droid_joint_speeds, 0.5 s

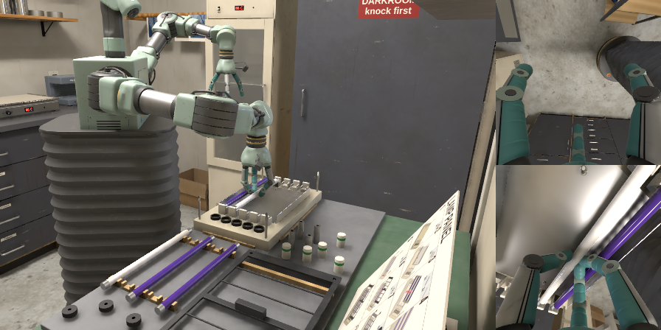R joints 86 43 -98 112 -126 96 73, 455 -196 917, 1 1 -100, -84 54 0, 7, tips 0 -18 145, 2 7 145, -7 6 142. L joints -21 126 24 112 -86 92 -84, 392 378 1141, 0 0 -100, 0 -100 0, 142, tips 0 82 147, 71 -41 147, -71 -41 147. Torso joints 400. Base. Camera 309 -1301 1359, 10 95 -30, 99 -10 2

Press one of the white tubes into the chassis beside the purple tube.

[0.03, 0.00, 0.01, 0.01, 0.02, 0.02, -0.01, 0.81, 0.000, 0.000, 0.000, 0.000, 0.000, 0.000, 0.000, 0.000, 0.000, 0.00, 0.00, 0.00, 0.00, 0.00, 0.00, 0.00, 0.00, 0.000, 0.000, 0.000, 0.000, 0.000, 0.000, 0.000, 0.000, 0.000, 0.000, 0.000, 0.000, 0.000]
